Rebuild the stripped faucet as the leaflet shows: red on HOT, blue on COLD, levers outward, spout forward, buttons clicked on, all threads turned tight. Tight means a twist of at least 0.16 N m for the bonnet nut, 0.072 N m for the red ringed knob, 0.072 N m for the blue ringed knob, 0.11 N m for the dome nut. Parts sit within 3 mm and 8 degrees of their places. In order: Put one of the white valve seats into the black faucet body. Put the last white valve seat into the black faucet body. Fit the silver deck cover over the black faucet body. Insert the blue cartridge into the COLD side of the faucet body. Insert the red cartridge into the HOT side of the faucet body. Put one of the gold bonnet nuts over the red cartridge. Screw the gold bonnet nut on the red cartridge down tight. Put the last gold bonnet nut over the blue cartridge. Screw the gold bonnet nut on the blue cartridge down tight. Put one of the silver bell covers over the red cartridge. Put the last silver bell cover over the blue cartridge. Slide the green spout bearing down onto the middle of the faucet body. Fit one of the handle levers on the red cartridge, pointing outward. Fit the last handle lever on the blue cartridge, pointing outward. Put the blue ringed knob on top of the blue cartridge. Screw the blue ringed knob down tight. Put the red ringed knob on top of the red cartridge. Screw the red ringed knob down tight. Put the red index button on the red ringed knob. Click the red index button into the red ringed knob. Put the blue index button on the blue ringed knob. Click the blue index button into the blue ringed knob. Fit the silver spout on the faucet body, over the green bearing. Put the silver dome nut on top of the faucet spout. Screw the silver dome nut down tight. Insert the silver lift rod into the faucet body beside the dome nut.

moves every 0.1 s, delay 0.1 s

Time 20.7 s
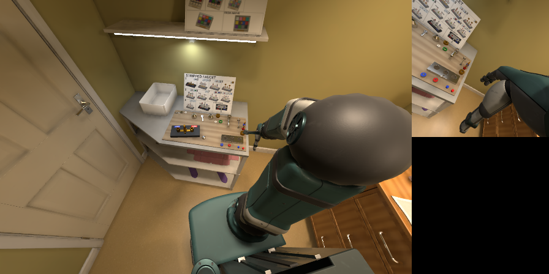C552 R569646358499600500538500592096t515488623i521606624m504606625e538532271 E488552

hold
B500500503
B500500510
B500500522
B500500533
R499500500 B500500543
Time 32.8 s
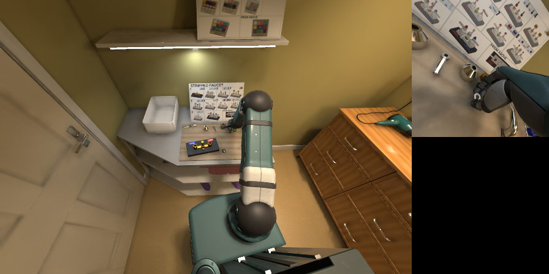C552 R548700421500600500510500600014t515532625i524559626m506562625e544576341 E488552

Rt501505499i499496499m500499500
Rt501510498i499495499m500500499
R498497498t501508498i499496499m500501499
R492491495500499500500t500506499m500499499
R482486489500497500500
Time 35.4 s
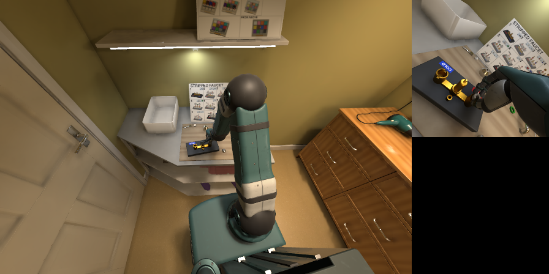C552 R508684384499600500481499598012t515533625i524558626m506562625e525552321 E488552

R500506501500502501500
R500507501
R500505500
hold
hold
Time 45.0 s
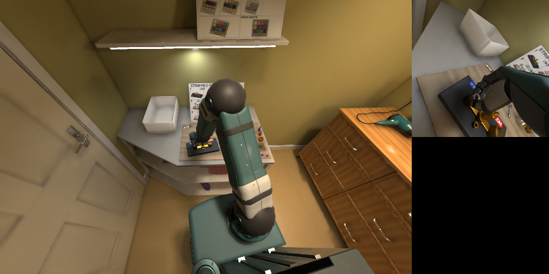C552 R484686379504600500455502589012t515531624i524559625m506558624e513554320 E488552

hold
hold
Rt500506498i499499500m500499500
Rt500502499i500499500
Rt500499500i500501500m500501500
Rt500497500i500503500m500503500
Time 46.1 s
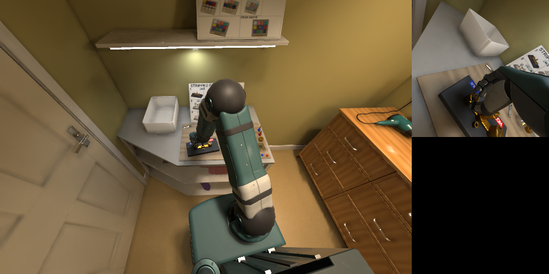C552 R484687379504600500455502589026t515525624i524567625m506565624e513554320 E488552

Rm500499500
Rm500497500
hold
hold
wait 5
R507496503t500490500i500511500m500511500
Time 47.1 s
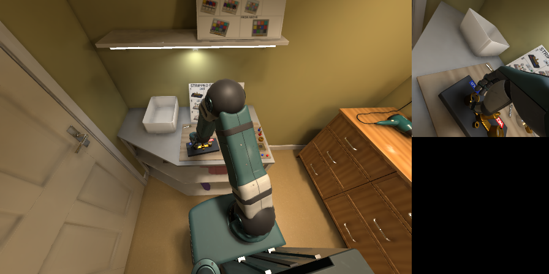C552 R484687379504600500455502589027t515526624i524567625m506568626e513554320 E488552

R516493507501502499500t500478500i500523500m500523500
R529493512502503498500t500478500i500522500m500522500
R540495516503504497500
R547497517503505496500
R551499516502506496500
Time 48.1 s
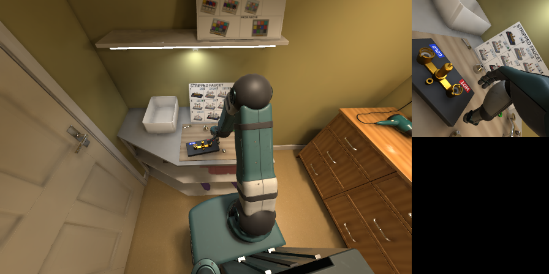C552 R521684390515599505469500595075t515502625i524592625m506592626e530552322 E488552

R554498502502506495500
R554498500502506495500
R554498498501506495500
R554498495501506495500
R554498492501506494500
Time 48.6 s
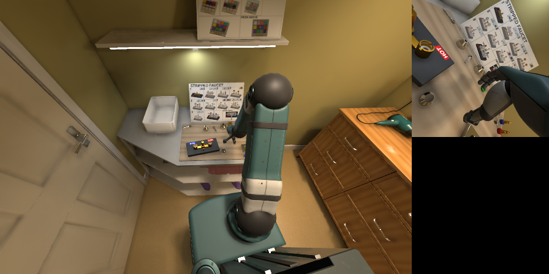C552 R551682391524597506480499598075t515502625i524592625m506592626e544552321 E488552

R554498490500506494500
R552499488500506494500
R549502487500505495500
R545506486500505495500
R532510489500504497500
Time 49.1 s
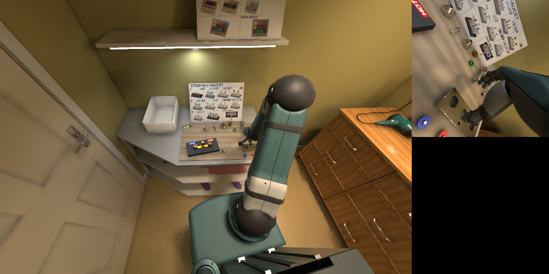C552 R575682386533594504489500599075t515502625i524592625m506592626e553552319 E488552

R517512494500502498500
R507508497
R503503499
hold
hold
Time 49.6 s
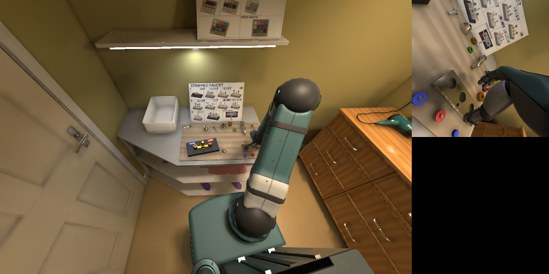C552 R584686382536593502493500600075t515502625i524592625m506592626e558555321 E488552

hold
R500509499
R500518499
R501525499
R501526499
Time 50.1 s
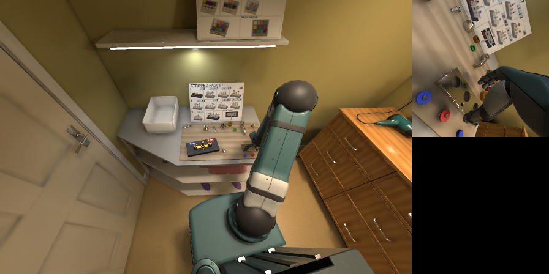C552 R584691382536593502493500600075t515502625i524592625m506592626e559557323 E488552

R501522499
R500517500
R500509500
hold
R500501500500500500500
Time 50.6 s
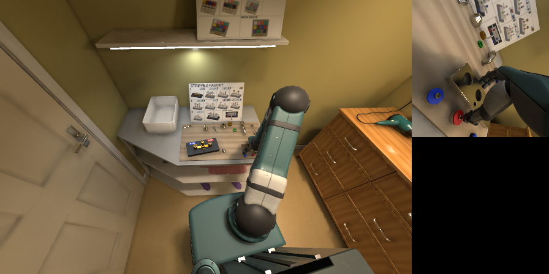C552 R585700382537593502493500600075t515502625i524592625m506592626e562565329 E488552

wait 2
Rt500505500i500494500m500495500
hold
Rm500495500
Rt500504500i500494501m500495500
Rt500504500i501494501m500495500
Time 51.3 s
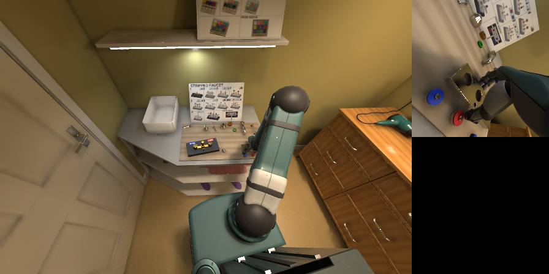C552 R585700382537593503493500600066t516506625i523588625m506586626e562565330 E488552

R501501499t500504500i501495500m500495500
Rt500504500m500495500
Rt500504500i500496500m500494500
Rt500499500i500495500m500500499
hold
hold
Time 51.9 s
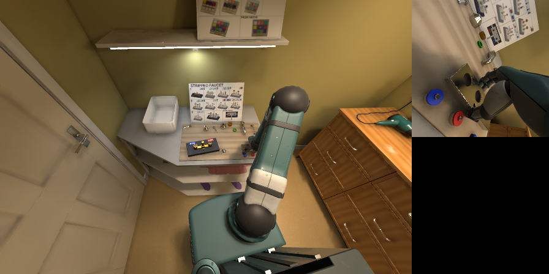C552 R585700382537593503493499600059t516509625i523584625m506581625e562565330 E488552

Ri500495500
hold
Ri500495500
hold
Ri500495500
Rt500501500i501500500
Rt500505500i500498500m500498500
Rt500509500i500496500m500496500
hold
R500500500i500494500m500496500
R497496502499499500500
R492492506499498500500t500507499
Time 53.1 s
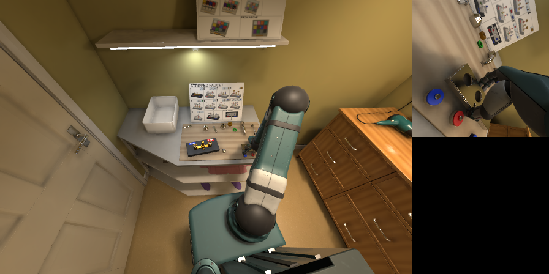C552 R584700382537593503493500600056t515511625i523581626m506581625e562565329 E488552

R482493513500495500500t500508499
R475497518500493500500
R480503515500495500500
R488508508500497500500
R495506503
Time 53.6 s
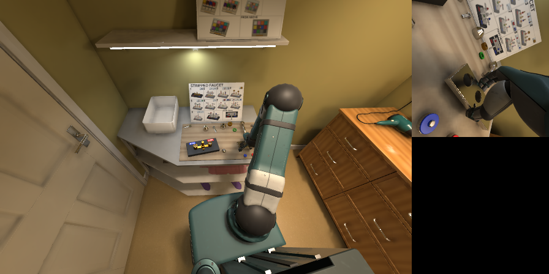C552 R576698389536593505485500599055t515510624i524580626m506581625e557565331 E488552

hold
R499501500
hold
R499501500500501501500
R500501501499504504500
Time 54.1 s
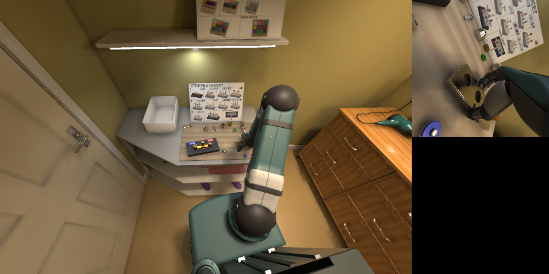C552 R575700389536593506485500599055t515510624i523580626m506580625e556566332 E488552

R501501501499509508500
R502501501499515513500
R503501501500520516500
R505501500501524518500t502509500i500497500
R505500499502525518500
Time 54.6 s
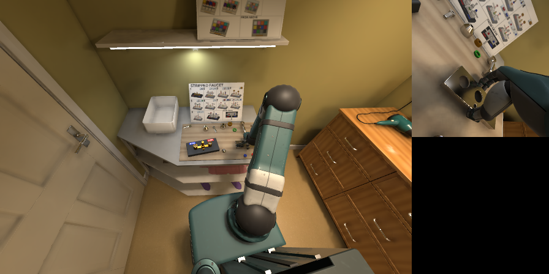C552 R575700390517599499509499600055t513510624i524580626m506581625e557565331 E488552

R504500499504524517500
R503500499505522515500t504508500i499496499m500495499
R502501499504517511500
R502501499503511507500
R501500499502506504500
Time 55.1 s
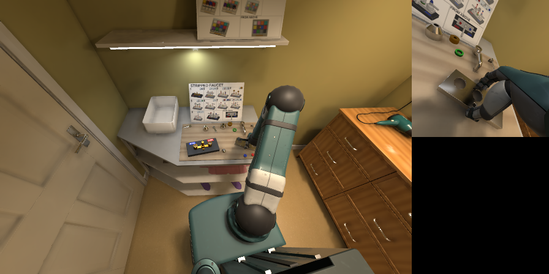C552 R575700389491600504545500589055t516510624i523580625m507581625e559565331 E488552

hold
R501500500500500500500
hold
Rt499509500
hold
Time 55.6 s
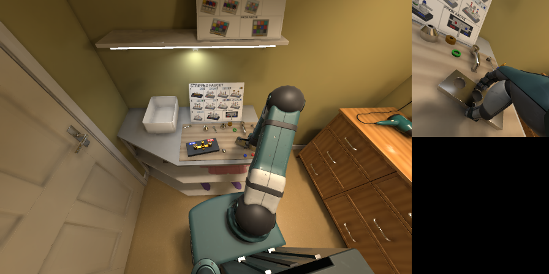C552 R575700389490599506548500588055t517510625i523580625m506580625e560565331 E488552

hold
R499500500499497498500
R499500501498494496500
R499500501498493496500
R499500501498494496500
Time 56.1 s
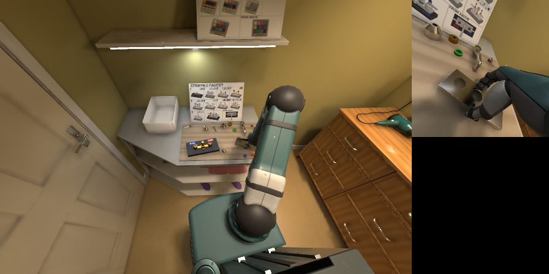C552 R575700389493600503543500590055t517510625i523580625m506580625e560565331 E488552

hold
hold
hold
hold
hold
R497492500500499500500
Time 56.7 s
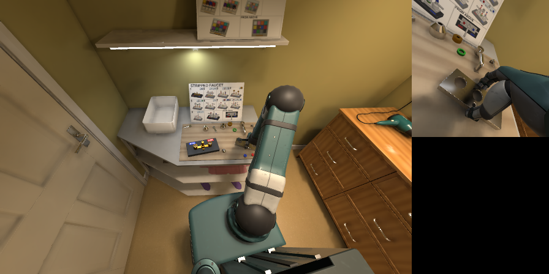C552 R575700389495600502539500592055t516510625i523580625m506580625e559565331 E488552

R492482501500498500500t499509499i500497500m500496499
R478477504500495500500
R464477506500492500500
R455479506500490500500
R451480505500489500500
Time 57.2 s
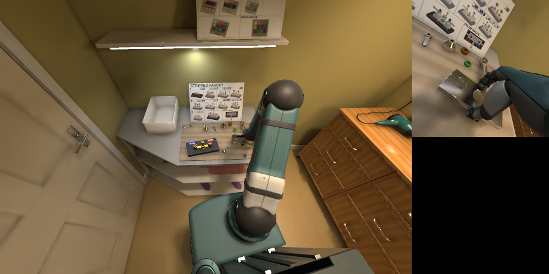C552 R562690391495600501529500596055t515511624i523580625m506581625e551557326 E488552

R450480503500489500500
R449481501500489500500
R448481499500489500500
R449481497500489500500
R449481495500489500500
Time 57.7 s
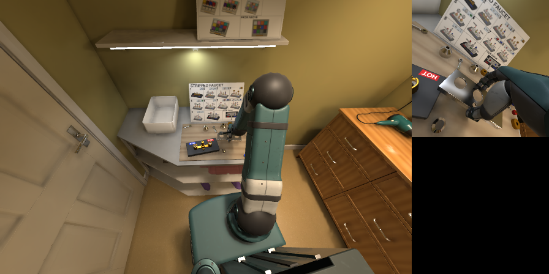C552 R539680392496600501511500599055t515511624i523580625m506581625e541551321 E488552

R449481493500489501500
R449480490500489501500
R450481488500489500500
R451483486500489500500
R453487486500489500500
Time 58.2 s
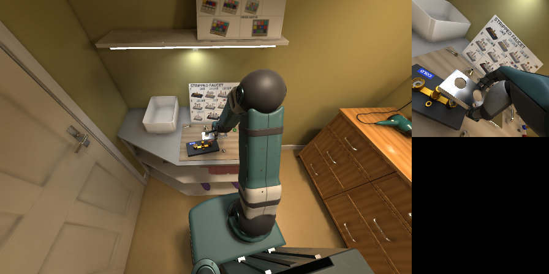C552 R511670386496600500488500599055t515511624i523580625m506581625e529544311 E488552

R458497486500490500500
R465508486499492501500
R479516491499496501500
R491517496
R497511499
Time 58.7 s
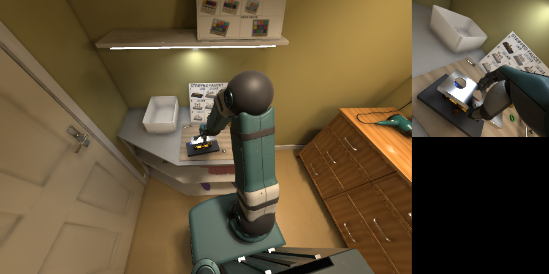C552 R497673381495600499477500597055t515511624i523580625m506581625e524545310 E488552

R499504500
hold
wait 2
R500501500
R500502500499502501500
R500503500498503502500
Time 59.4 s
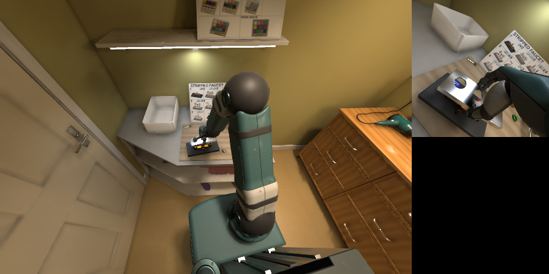C552 R497675381495600499478500597055t515511624i523580625m506581625e522546313 E488552

R500504500498503502500
R500511500
R500518500
R500519500
R500515500t501508500i500496500
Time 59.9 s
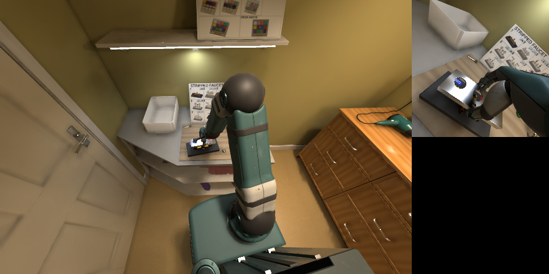C552 R497680381493600496481502598055t515511624i523580625m506581625e521549316 E488552

R500508500
hold
R500500500
hold
hold
R501504500500501501500
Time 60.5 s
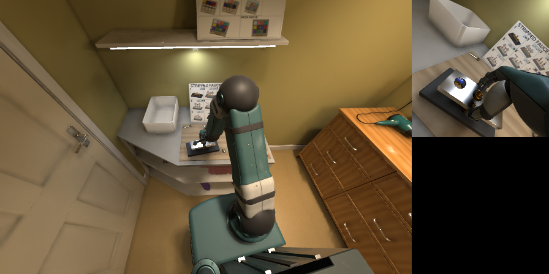C552 R497684381493600497481502598055t516510625i524580625m507581625e520552320 E488552

R501509501
R501512501
R501512500
R500512500
R500512500
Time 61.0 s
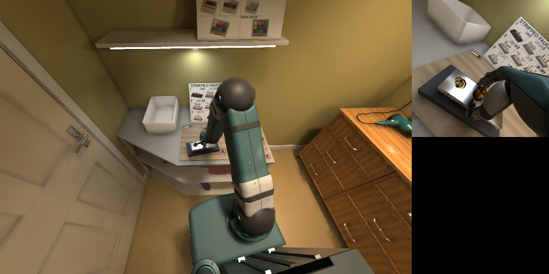C552 R497689381492600497482502598055t516510625i524580625m507581625e520555323 E488552

R500511500
R500510500
hold
hold
hold
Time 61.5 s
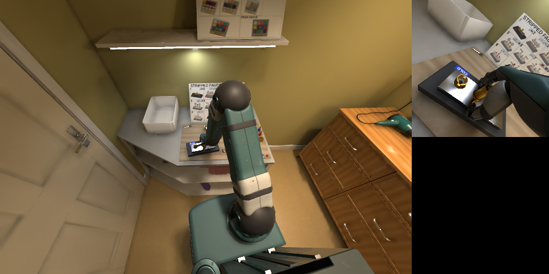C552 R497694382492600497482502598055t516510625i524580625m507581625e519558326 E488552

R501501500
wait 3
Rt500504500i500498500m500498500
Rt501500500i500499500m500499500
Rt500498500i500502500m500502500
Rt500496500i500505500m500504500
Rt499494500i500509500m500508500
Ri500507500m500509501
Rt499499500m500508501
Rm500507501
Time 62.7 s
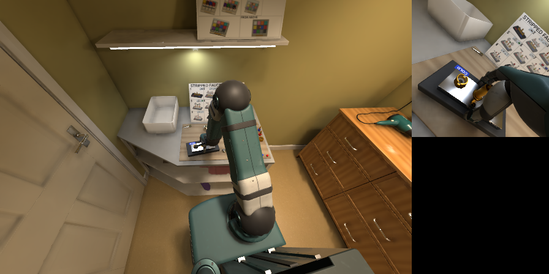C552 R497694382492600497482502598069t516504625i524589626m507586625e519559327 E488552

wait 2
R499501500m499505500
hold
R499495500
R500486501
R506478507500502500500m500498500
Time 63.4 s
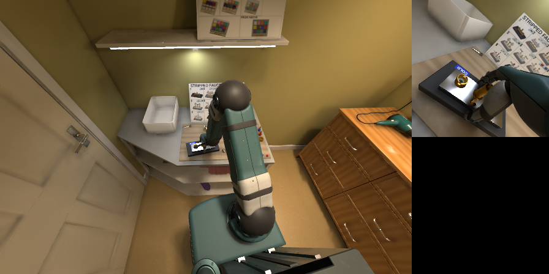C552 R497693381492600497482502598071t515505625i524589626m506592625e519558326 E488552

R518476519500505500500m501496500
R529481529500507499500
R536489533500508499500
R540493534501508499500m500499500
R542495532501508499500
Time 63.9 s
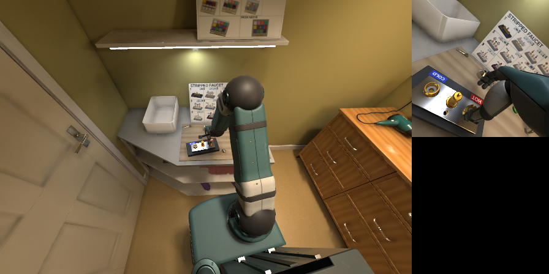C552 R509683393493600498493502600070t515505625i524589626m507589625e527554324 E488552

R544496530500508499500
R546497529500508499500
R548496527501508498500
R549496524501508498500
R550496522500508499500
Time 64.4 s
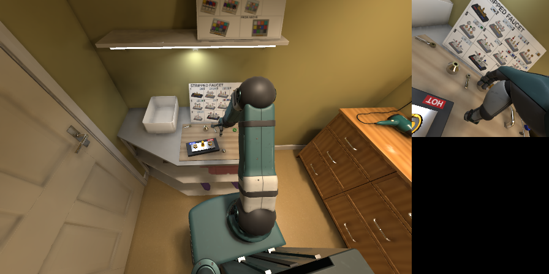C552 R530681407494600499506501600069t515505625i524589626m507589625e536557328 E488552

R550496521500508499500
R551497519501507498500
R551496516501507498500
R552497514500507499500
R552496513500508499500
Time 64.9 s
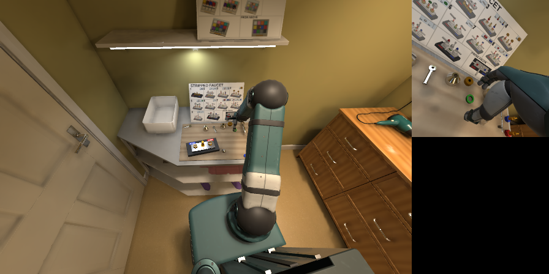C552 R556679418496600500520501598069t515505625i524589626m507589625e546561331 E488552

R553497511500507499500
R553496508500507498500
R553497506501507499500
R554497505501507499500
R553499503500507499500
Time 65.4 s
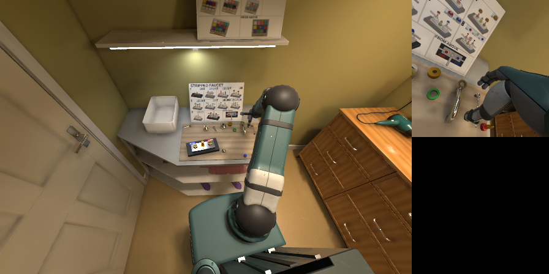C552 R583678423498600500533501594069t515505625i524589626m507589625e558566332 E488552

R550502501500506499500
R540506499500505499500
R524511499
R511511499500501499500
R504505500
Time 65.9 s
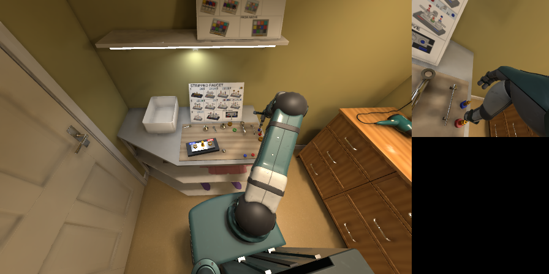C552 R605681424500600500542501591069t515505625i524589626m507589625e567574333 E488552

hold
hold
hold
hold
Rt500510500i500489500m500488500
hold
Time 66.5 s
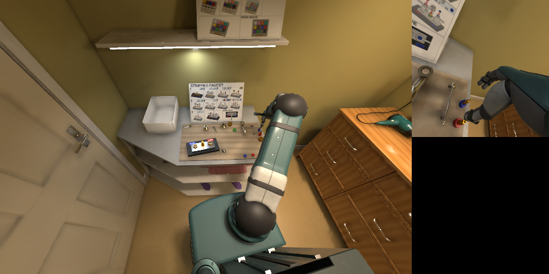C552 R605681424500600500542500591065t515507625i524587626m507586625e568574333 E488552

Rt500510500i500489500m500488500
Rt500509500i500488500m500488500
Rt500509500i500489500m500490500
Rt500510500i500494500m500495500
Rt500501499i500498499
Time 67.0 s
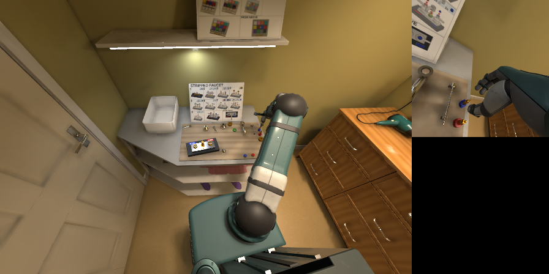C552 R605681424500600500542500591032t515522625i524569626m507568625e568574333 E488552

Rt500505499i500495499m500496499
Rt500502500i500498500m500499500
Rt500506499i500498500m500498499
Rt500502500i500501500m500501500
Ri500501500
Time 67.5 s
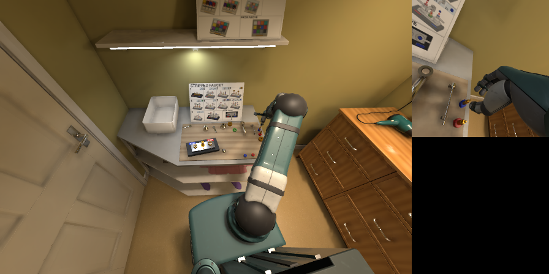C552 R605681424500600500542500591024t516527624i524566625m507566625e568574333 E488552

Rm500500501
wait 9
R500502500500499499500
R500505500499496497500
R500508500498493495500
R500509500498491494500
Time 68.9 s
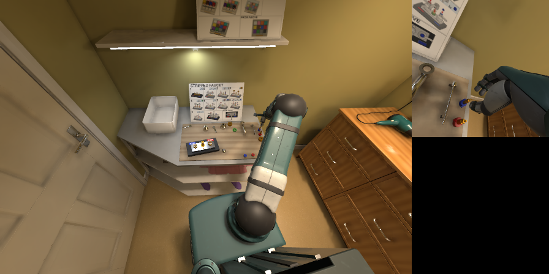C552 R606683424504600499537500593025t515527624i524567625m507567626e568575334 E488552

R499511500498491493500
R499513499498491494500
R500516500498493495500
R500518500
R500519500
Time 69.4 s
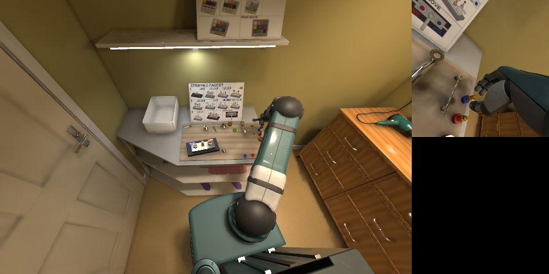C552 R606691423513599496524500597025t515527624i524567625m507567626e568579336 E488552

R500517500
R500513500
R500506500
hold
hold
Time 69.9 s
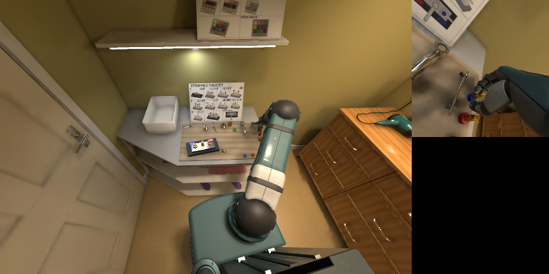C552 R606696423513599497525500597025t515527624i524567625m507567626e569583338 E488552

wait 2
Rt500504500i500496500m500494500
hold
Rt500504500i500496500m500494499
Rt500504500i500496500m500494499
Ri500496500m500495500
Rt499504500i500495500m500496500
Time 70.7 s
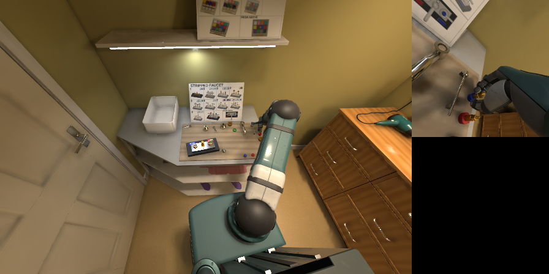C552 R606696423513599497525500597014t516532624i524562625m507559625e569583338 E488552

Rt499504500i500495500m500495500
Rt500504500i500495500m500495500
Rt500504500i500495500m500495500
Rt500501500i500499500m500499500
Rt501505499i499498499m500499499
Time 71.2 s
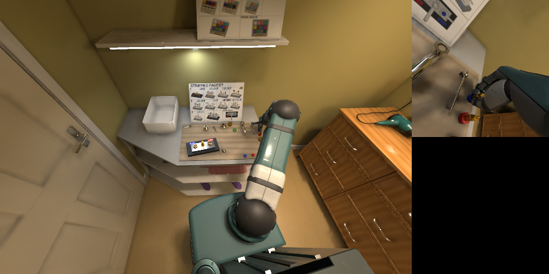C552 R606696423513599497525500597004t515536625i524556626m507552626e569583338 E488552

Rt501507497i499498498m499498498
R500500499501504502500
R502499499503510507500t501507498i499495499m500497499
R504498499503515510500t500504499
R505498499503516511500t500503500m500499500
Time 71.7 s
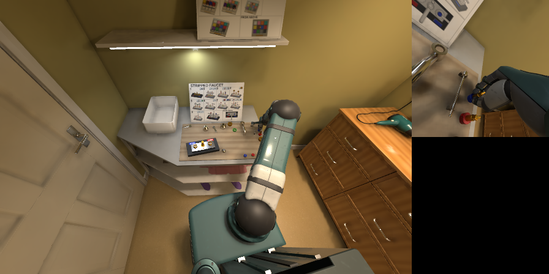C552 R606696423509600498531499595001t515538623i524557625m506551624e569583338 E488552

R505499498502516511500
R505500498501516511500
R504500499500513509500
hold
hold
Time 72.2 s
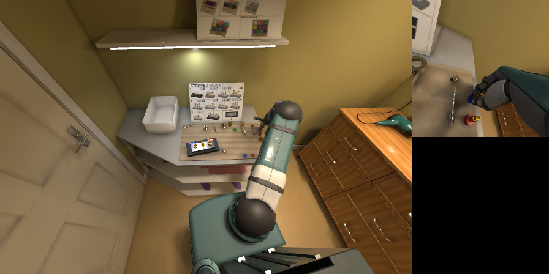C552 R607696423488599501557506582001t514537624i524555626m506550625e571584337 E488552

hold
R497501501t501502499i499498499
R495502502500499500500t500500499i500499500
R495501502t500498500i500502500m500502500
R498500501501499499500t500496500i500504500m500505500
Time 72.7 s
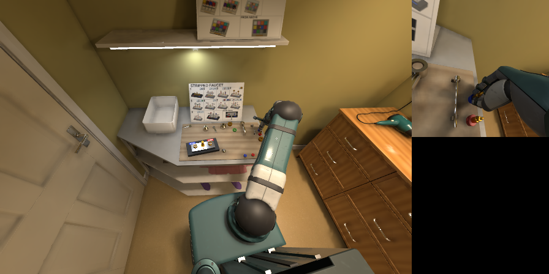C552 R606696423488599501556506583002t514536624i524556626m506550624e571584337 E488552

R499500500502496496500t500490500i500510499m500515500
R499500500502492493500t501492500
R498502500500489492500t501496500i500505500m500509501
R499503501498490493500
R499503500498494496500t500501500
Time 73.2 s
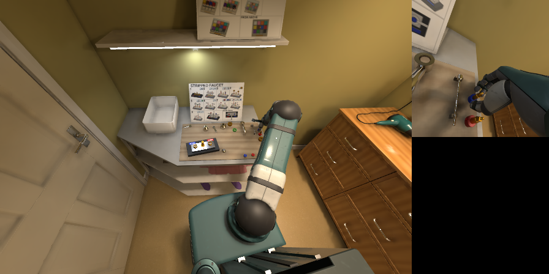C552 R606696423498600501546500589022t515528624i524565625m506565625e570583338 E488552

hold
hold
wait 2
R499498500
R499497499
R499498499
